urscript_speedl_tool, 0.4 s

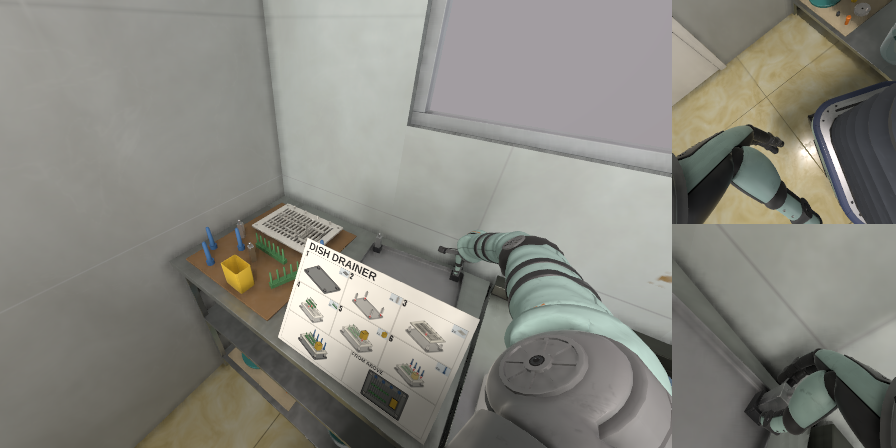R 424 645 642, -1 100 2, 50 -1 86, 40, tips 13 13 105, 18 66 106, 3 65 105. L -274 966 -179, 64 73 -24, 62 -68 -39, 81, tips 13 10 103, 18 -89 104, 3 -90 105. Base. Head -34 35. Camera 1503, 1 59 81, 100 -2 0

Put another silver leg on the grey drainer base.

speedl(in_tool([0.063, -0.084, -0.145, 0.00, 0.00, 0.00]), a=5) # right
rq_move(128) # right
set_thumb([0.000, 0.000, 0.000]) # right
set_index([0.000, 0.000, 0.000]) # right
set_middle([0.000, 0.000, 0.000]) # right
speedl(in_tool([0.000, 0.000, 0.000, 0.00, 0.00, 0.00]), a=5) # left
rq_move(0) # left
set_thumb([0.000, 0.000, 0.000]) # left
set_index([0.000, 0.000, 0.000]) # left
set_middle([0.000, 0.000, 0.000]) # left
set_base([0.000, 0.000, 0.000])
set_head([0.00, 0.00])
